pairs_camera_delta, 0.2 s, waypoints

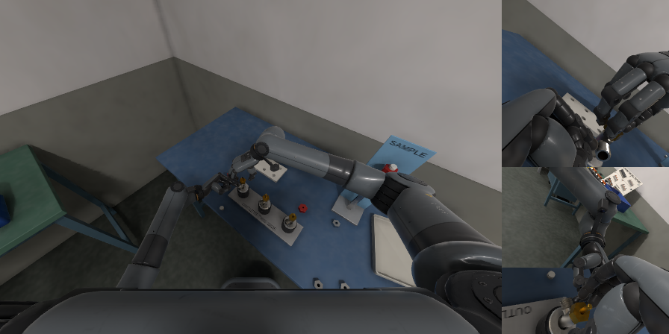R -30 49 683, 1 61 79, -99 9 -6, 39, tips 17 19 124, 26 75 125, 6 74 125, -13 40 67. L -68 80 713, 96 26 12, -13 78 -61, 0, tips 23 -44 81, 24 -48 124, 6 -44 75, -13 -40 67. Base. Head 0 52. Camera 696, 0 -62 -79

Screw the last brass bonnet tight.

R: position x=-1 y=+0 z=+0 rotation rx=-0.4 ry=-29.8 rz=-38.2 grip=+1 thumb thumb_x=+0 thumb_y=-1 thumb_z=+0 index index_x=+0 index_y=+1 index_z=+0 middle middle_x=+0 middle_y=+0 middle_z=+0 ring ring_x=+0 ring_y=+0 ring_z=+0 | L: position x=-1 y=+0 z=+0 rotation rx=-0.5 ry=+0.1 rz=+0.0 thumb thumb_x=+0 thumb_y=+0 thumb_z=-1 index index_x=+0 index_y=+0 index_z=+0 middle middle_x=+0 middle_y=+0 middle_z=+0 ring ring_x=+0 ring_y=+0 ring_z=+0 | base forward=+0 left=+0 turn_left=+0.0 | head pan=-0.4 tilt=+0.0
